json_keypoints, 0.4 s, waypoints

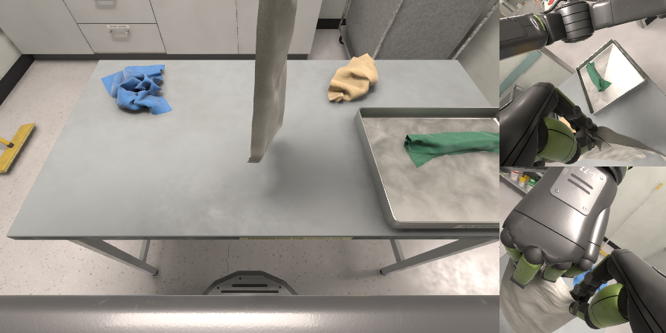R 471 -34 1243, -7 4 -100, -1 100 4, 0, tips 16 34 125, 25 48 125, 7 49 126, -10 43 56, -22 42 51. L 387 -32 1239, 7 -3 -100, -6 100 -3, 0, tips 14 -34 125, 25 -47 125, 7 -49 126, -10 -43 56, -22 -41 51. Base. Head 0 58. Camera 92 0 1326, 53 0 -85, 0 -100 0
{"right": {"points": [479.1, -39.3, 1363.1, 471.4, -44.4, 1243.0, 471.2, -24.5, 1243.8], "thumb": [15.5, 34.1, 125.3], "index": [24.6, 47.5, 124.8], "middle": [7.0, 48.6, 125.6], "ring": [-10.5, 43.2, 55.6], "little": [-22.0, 41.8, 51.0]}, "left": {"points": [378.4, -28.3, 1358.5, 386.4, -21.9, 1238.5, 387.5, -41.8, 1239.2], "thumb": [13.5, -33.9, 124.8], "index": [25.3, -46.7, 124.5], "middle": [7.2, -49.2, 125.7], "ring": [-9.9, -42.8, 55.8], "little": [-21.9, -41.5, 50.8]}, "base": [0.0, 0.0, 0.000], "head": [0.000, 1.013]}

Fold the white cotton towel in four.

{"right": {"points": [481.6, -49.8, 1361.4, 473.8, -55.0, 1241.3, 473.6, -35.1, 1242.2], "thumb": [18.3, 66.5, 111.3], "index": [18.8, 34.3, 118.6], "middle": [4.2, 34.5, 117.4], "ring": [-10.7, 43.5, 55.3], "little": [-21.4, 41.0, 51.3]}, "left": {"points": [380.7, -38.5, 1356.4, 388.7, -32.0, 1236.4, 389.9, -52.0, 1237.1], "thumb": [18.3, -66.3, 110.8], "index": [19.1, -34.3, 119.3], "middle": [4.2, -35.0, 117.2], "ring": [-10.0, -43.0, 55.5], "little": [-21.4, -41.1, 51.2]}, "base": [0.1, -0.1, 0.000]}
